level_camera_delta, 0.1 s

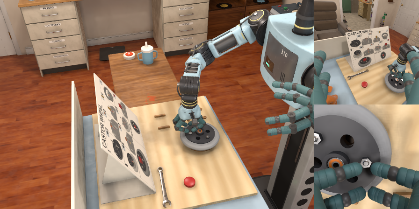R 90 878 943, 1 100 -1, -98 0 -17, 9, tips 19 -13 109, 19 13 109, -19 9 107, -19 -9 107. L 267 496 606, -88 28 38, 37 -11 92, 112, tips 19 66 131, 19 -66 131, -19 -66 131, -19 66 131. Base. Camera 942, -3 62 79, 100 4 0

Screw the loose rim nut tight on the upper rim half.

R490499495500434500504t500497500i500502500m500505501r500495500 L500500499500500500500 B500500500
